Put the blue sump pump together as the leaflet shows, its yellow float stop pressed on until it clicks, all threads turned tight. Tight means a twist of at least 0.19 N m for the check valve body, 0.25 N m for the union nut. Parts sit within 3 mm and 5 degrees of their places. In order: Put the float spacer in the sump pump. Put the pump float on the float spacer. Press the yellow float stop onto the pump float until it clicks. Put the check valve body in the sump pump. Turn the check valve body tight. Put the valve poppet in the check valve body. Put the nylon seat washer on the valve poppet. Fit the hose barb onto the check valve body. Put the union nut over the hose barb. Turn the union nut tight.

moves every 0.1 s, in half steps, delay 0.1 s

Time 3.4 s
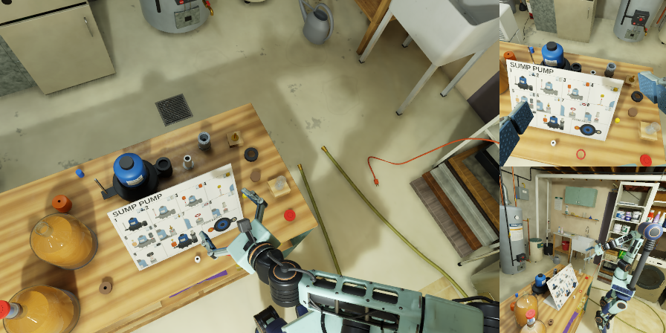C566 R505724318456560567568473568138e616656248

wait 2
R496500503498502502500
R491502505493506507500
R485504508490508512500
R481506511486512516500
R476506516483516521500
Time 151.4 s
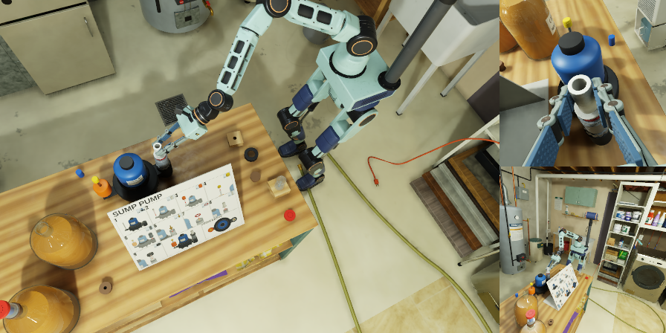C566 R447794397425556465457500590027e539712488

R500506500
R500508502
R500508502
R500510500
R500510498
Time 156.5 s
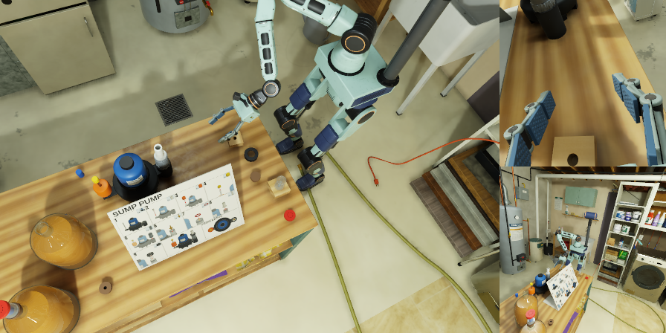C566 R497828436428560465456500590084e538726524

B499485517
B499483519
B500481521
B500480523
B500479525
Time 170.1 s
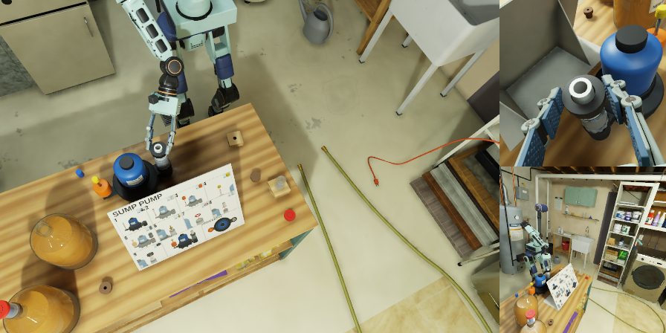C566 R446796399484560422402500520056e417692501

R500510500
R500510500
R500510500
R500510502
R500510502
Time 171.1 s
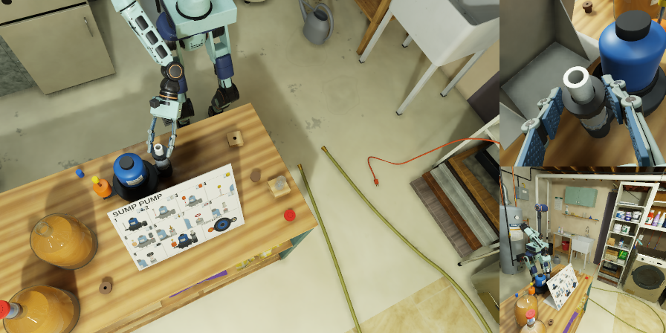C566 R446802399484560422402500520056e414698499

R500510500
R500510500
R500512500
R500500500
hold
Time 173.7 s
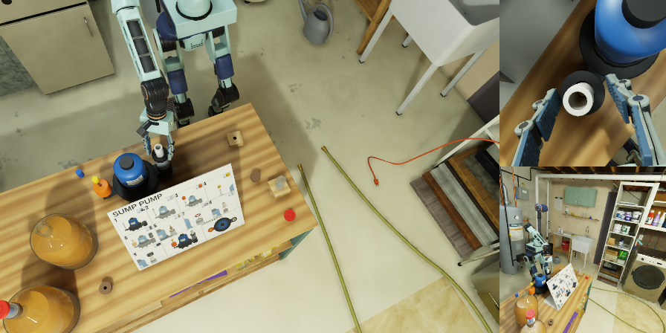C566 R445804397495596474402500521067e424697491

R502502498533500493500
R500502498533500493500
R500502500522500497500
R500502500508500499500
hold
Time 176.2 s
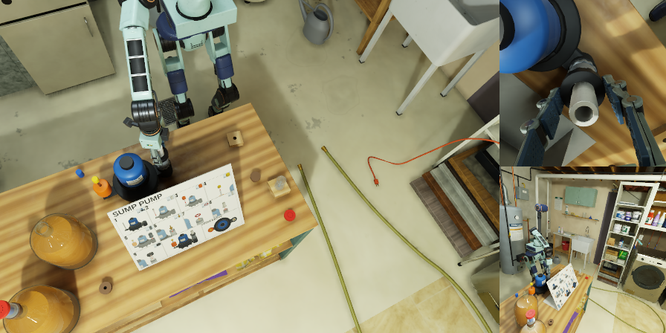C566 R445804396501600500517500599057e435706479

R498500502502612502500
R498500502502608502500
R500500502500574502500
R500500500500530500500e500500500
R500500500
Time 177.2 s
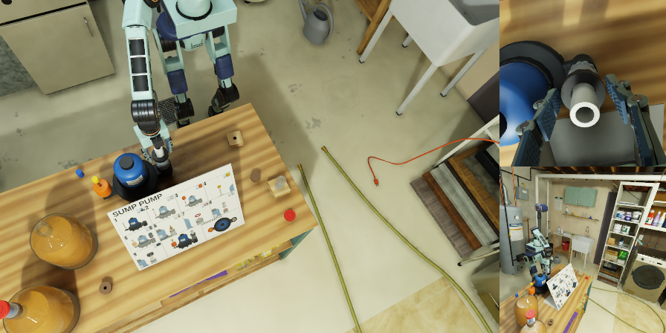C566 R445804397501600500586500552067e438704479

R502500500500498500500
R500500500500464500500
R500500500500420500500
R500500500500400500500
R500500500500396500500
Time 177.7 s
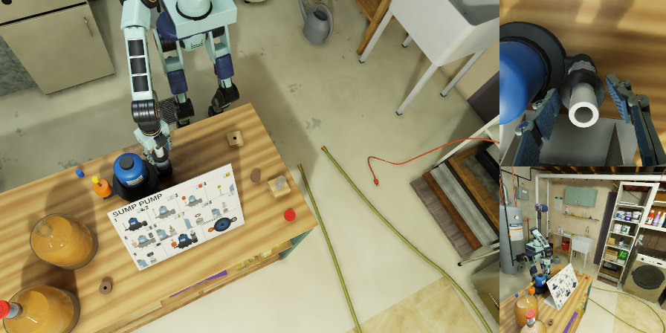C566 R445804397500600500559500580067e436706479

R500500500500392500500
R498500500500392498500
R500500500500394498500
R500500500498394498500
R502500500498394500500
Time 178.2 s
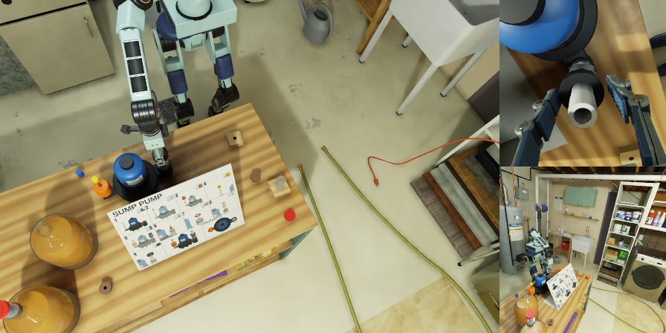C566 R445804397500600500464500593067e431710479

R500500500500394500500
R500502500500394500500
R500500498500392498500
R500498500500392498500
R500500500498394500500
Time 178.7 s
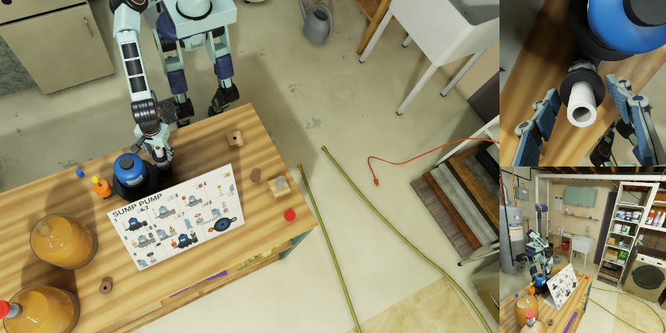C566 R445804396501600500402500518067e427713480

R500500500498394500500
R500500500500392498500
R500502500500394498500
R500500500500394500500
R502500500500394500500
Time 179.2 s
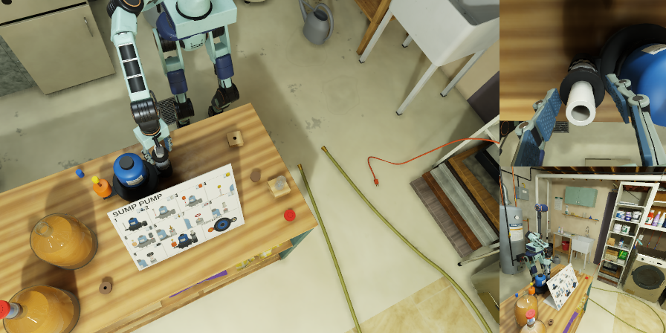C566 R445804397501600500432500427067e423718480

R500500500500392500500
R498500500498394500500
R500500500500394498500
R500500500500394498500
R500502500500392500500e490520501
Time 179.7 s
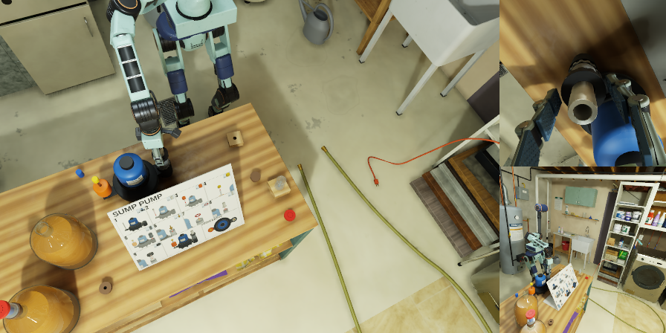C566 R445804397501600500525500403067e421721480

R500500500500392500500
R500500500500394500500
R500500500500394500500
R500500500500398500500
R500500500500430500500
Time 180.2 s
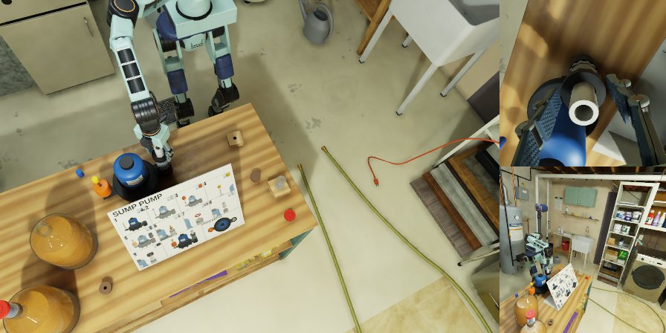C566 R445804397500600500595500470067e420725480

R500500500500472500500
hold
R500502500500500500489
hold
R500500500
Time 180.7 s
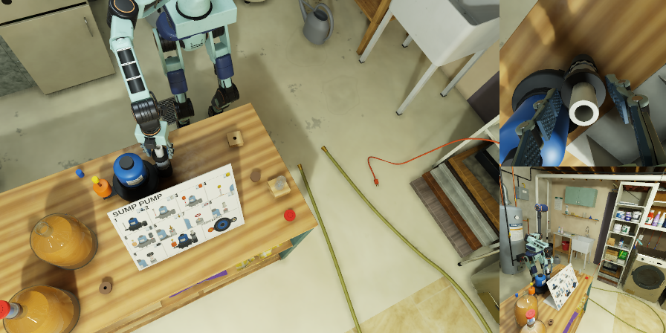C566 R445804397500600500600500492062e419726480

hold
R498500500500504500500
R500500500500538500500
R500500500500580500500
R498500500500602500500
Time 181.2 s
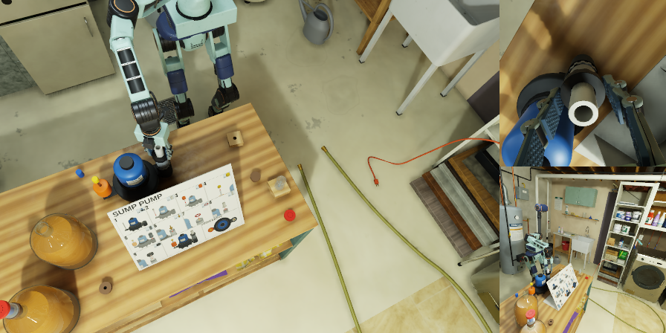C566 R445804397500600500596500472057e419726480

R498500500500606500500
R498500500500606502500e504492499
R498500500502606502500
R498500500502606500500
R498500500500606500500
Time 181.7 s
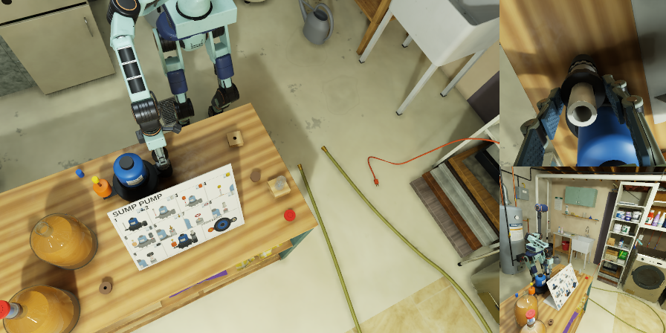C566 R445804396501600500529500404058e421723480

R498500500500608502500
R498500500502606502500
R498500502502608502500
R498500502500606502500
R498500502500608502500
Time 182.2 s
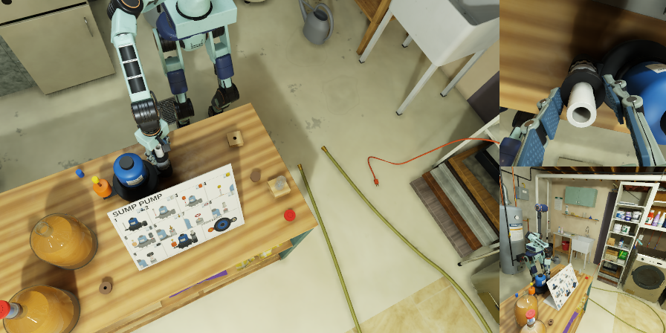C566 R445804396501600500434500425057e423719480

R498500502502606500500
R498500502502608500500
R498500502502608502500
R498500502502606502500
R500500502502606502500
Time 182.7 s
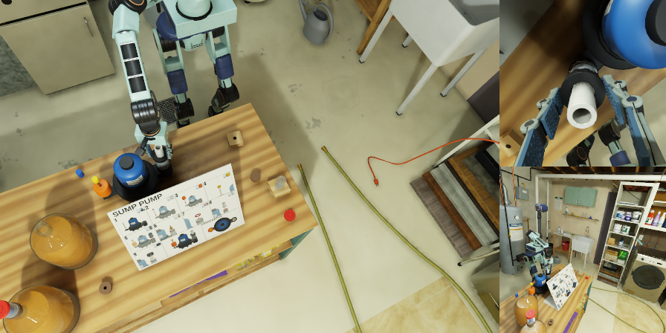C566 R445804396501600500401501516057e426715480

R500500502502606502500e512488498
R500500502500608502500
R500500502502606502500
R500500502502606502500
R500500502502606502500
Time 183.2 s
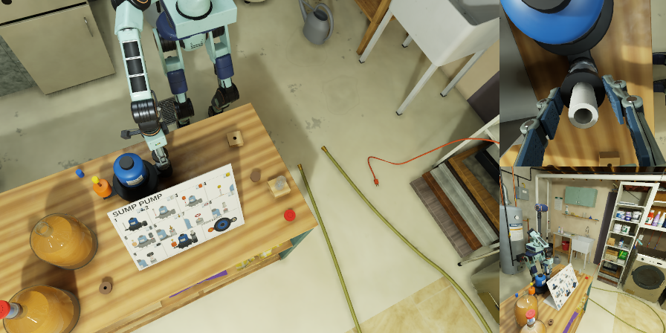C566 R445804396501600500461500592057e429711480

R500500502502606502500
R500502502502608500500
R500502502502608500500
R500502502502606502500
R500502502502604502500
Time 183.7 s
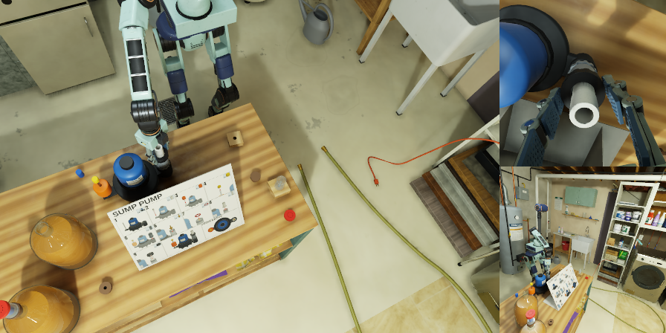C566 R445804396501600500557500582057e435706479

R500500502502572500500
R500500500502528500500
hold
hold
R500500500500500500510
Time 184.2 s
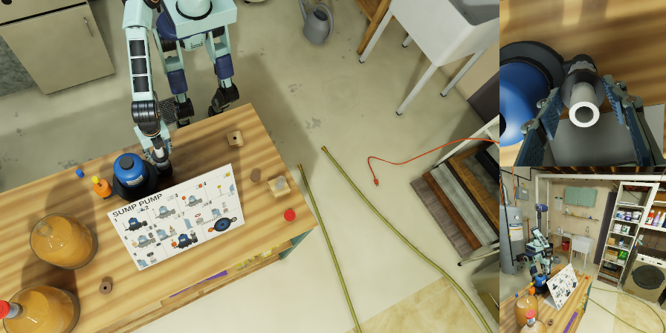C566 R445804396500600500586500552057e438705478

hold
R500500500
R500500500
R500500500500482500500
R500500500500442500500
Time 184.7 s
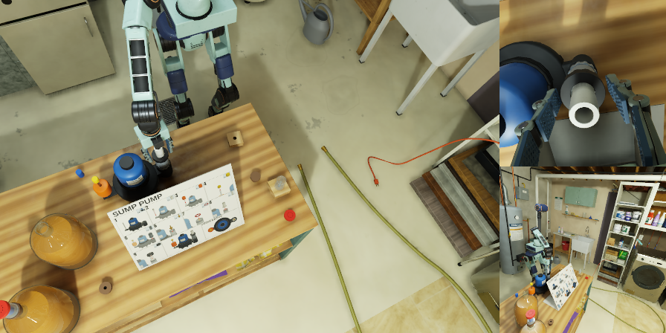C566 R445805396500600500585500553067e438705479

R500500500500408500500
R500500500498396498500
R500500500498392498500
R500500500500394500500
R500500500500394500500
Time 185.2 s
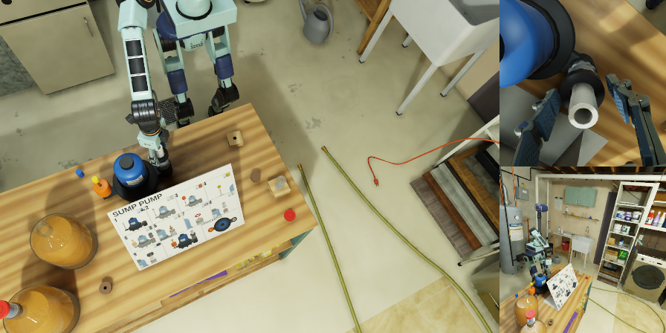C566 R445804397500600500513500599067e433707479

R500500500500392500500
R498500500500394500500
R500500500500394498500
R500502500500394498500
R500500500498392500500
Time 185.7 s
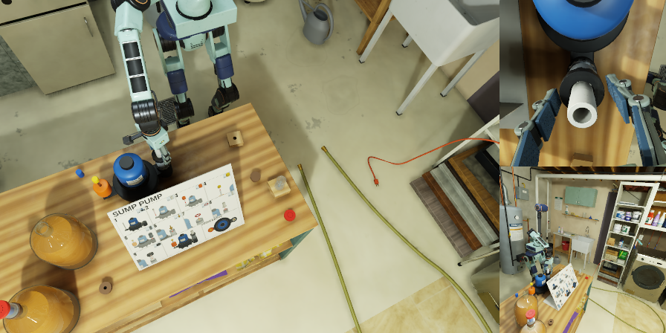C566 R445805397501600500423500564067e429711479

R502500500498394500500e482518503
R500500500500394498500
R498500500500394498500
R500500500500394500500
R500500500500394500500
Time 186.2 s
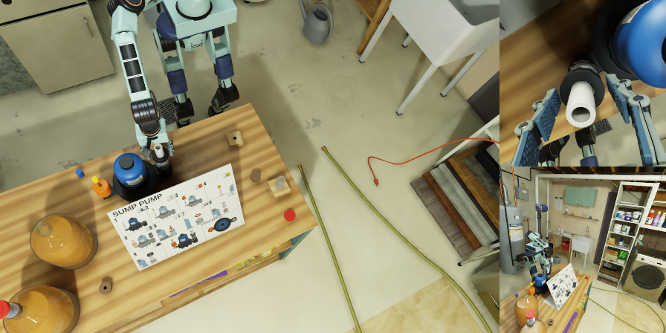C566 R445804397501600500405501469067e424716480

R500502500500394500500
R500502500498392498500
R502500500500392498500
R500500500500394500500
R500500498498394500500
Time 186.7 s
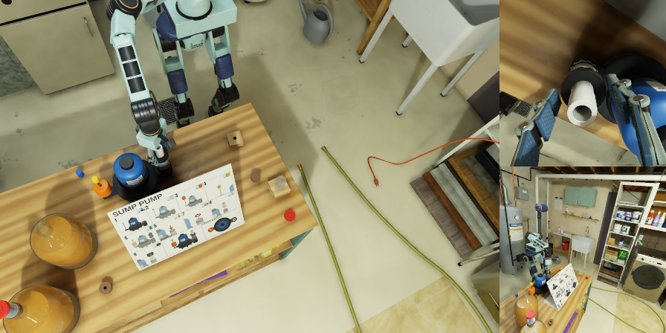C566 R445805397501600500476500403067e422720480

R498500500500394500500
R500500500500394500500
R502500500500394498500
R500500500500392500500
R500500500500392500500
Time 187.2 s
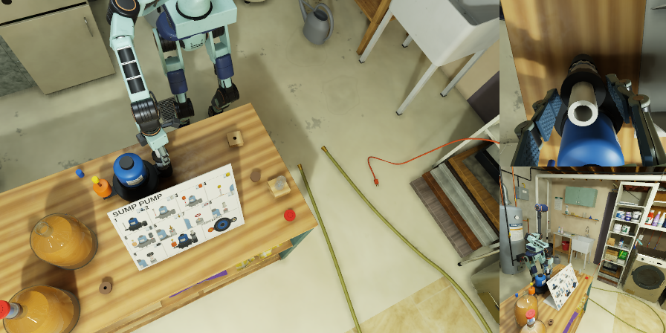C566 R445804397501600500569500428067e420724480

R500500500500394500500
R500500500500410500500e494516501
R500500500500452500500
R500502500500486500500
hold
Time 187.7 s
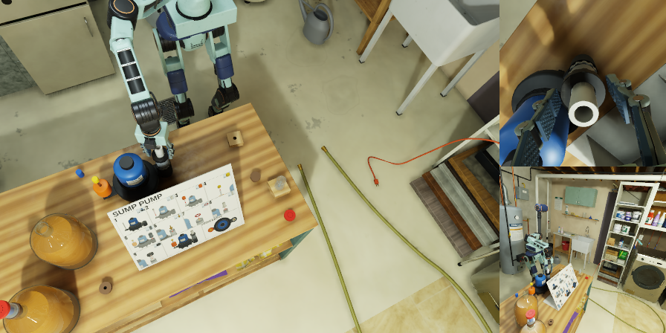C566 R445805396500600500600500491067e419727480

R500500500500500500488
hold
hold
hold
R498500500500518500500
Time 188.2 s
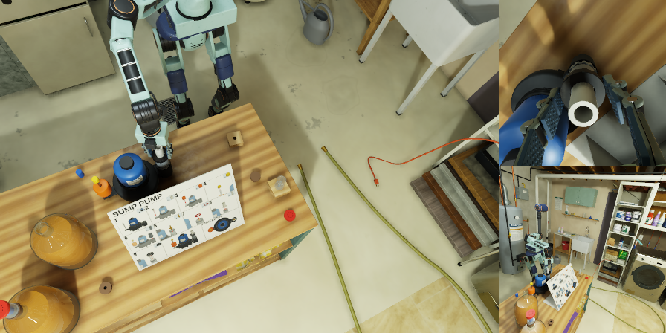C566 R445805396500600500600500492058e419727480

R498500500500558500497
R498500500500592500500
R500500500500606500500
R498500500500608502500
R498500500500606502500
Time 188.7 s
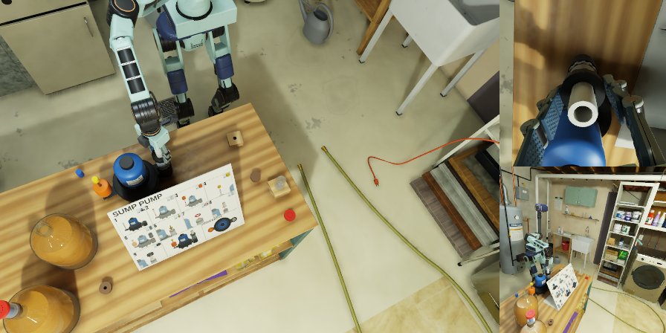C566 R445805396500600500572500430058e420725480

R498500500500608500500
R498500500502608500500
R498500500502608502500
R498500500502608502500
R498500502500608502500e504490501
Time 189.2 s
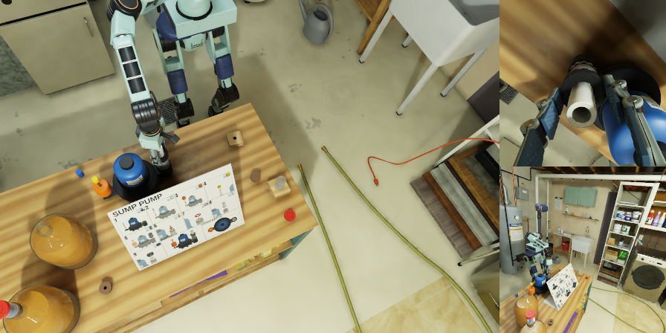C566 R445805396500600500479500402058e422721480

R498500502500606500500
R498500502502606500500
R498500502502608502500
R498500502502608502500
R498500502502608500500
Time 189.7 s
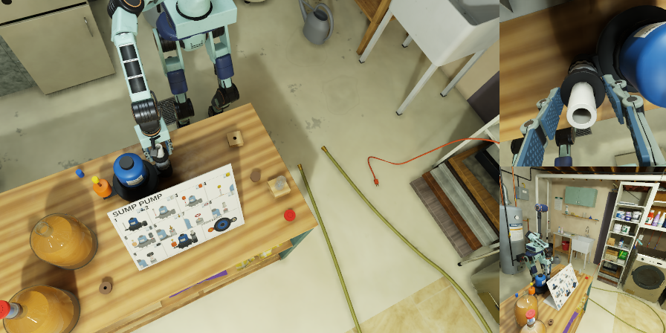C566 R445805396500600500406500466058e424717480

R498500502502606500500
R498500502502608502500
R500500502502608502500
R500500502502606502500
R500500502502608502500
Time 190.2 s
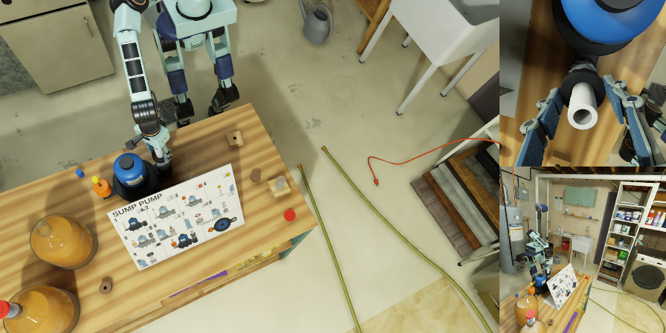C566 R445805396501600500422501562058e427713480

R500500502502606502500
R500500502502606502500
R500500502502606502500
R500500502502608502500
R500502502502608502500
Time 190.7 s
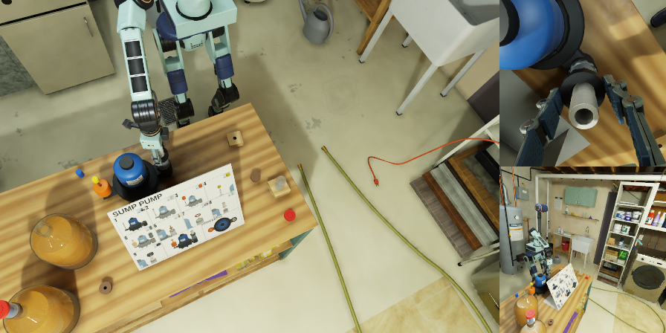C566 R445805396501600500510500599058e432709479

R500502502502606502500
R500502502502606500500
R500500502502590500500
R500500502502548500500
R500500500502514500500
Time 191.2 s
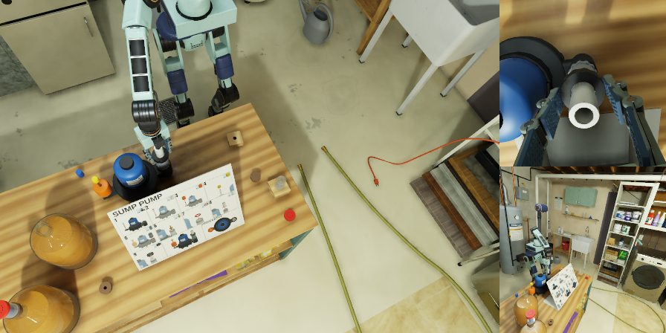C566 R445805396500600500585500553058e438705479

hold
hold
R500500502500500500509
hold
R500500500
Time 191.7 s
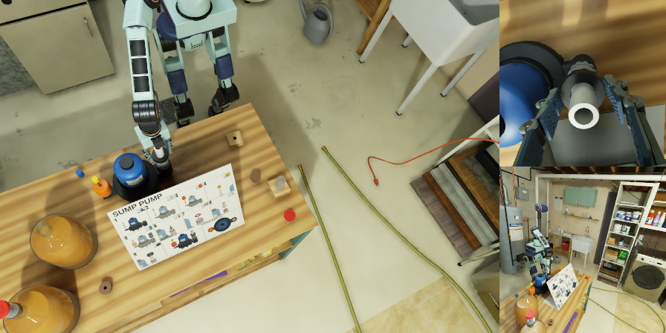C566 R445805397500600500586500551064e438705479

hold
R500500500500484500500e490506499
R500500500500444500500
R500500500500410498500
R500500500500398498500
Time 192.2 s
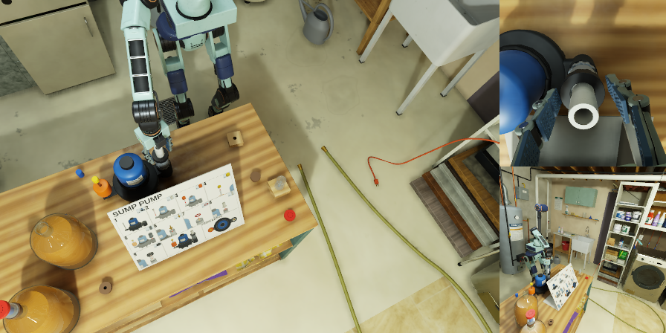C566 R445805397500600500568500573067e436706479

R500500500500398500500
R500500500500396500500
R500500500500396500500
R500500498500398498500
R500500500500398498500
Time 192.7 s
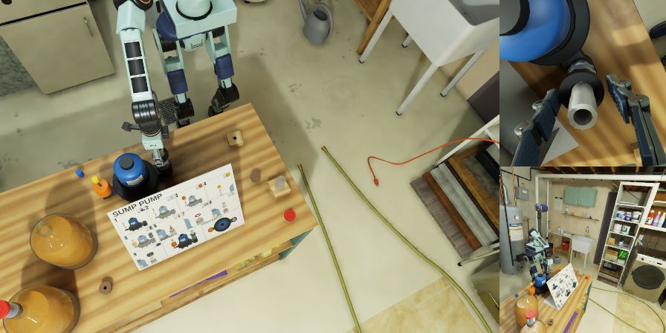C566 R445805397500600500477500597067e431710479

R500500500498396498500
R500500500498398500500
R500500500500398500500
R500502500500396500500
R500500498500398498500
